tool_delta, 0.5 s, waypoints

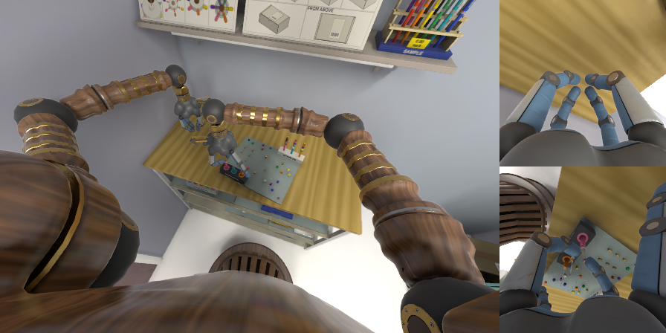R -118 656 457, 0 100 0, 65 0 76, 19, tips 0 -19 163, 140 0 163, 0 20 163, -144 0 159. L -301 659 679, 0 100 0, 87 0 -49, 19, tips 0 20 179, 20 0 179, 0 -19 179, -19 0 179. Base. Camera 1620, 0 84 54, 100 0 0

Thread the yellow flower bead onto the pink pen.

R448539448500500500501t500500500i506500494m500501500r499500499 L500500500500500500499i500500500m500500500r500500500 B500501500
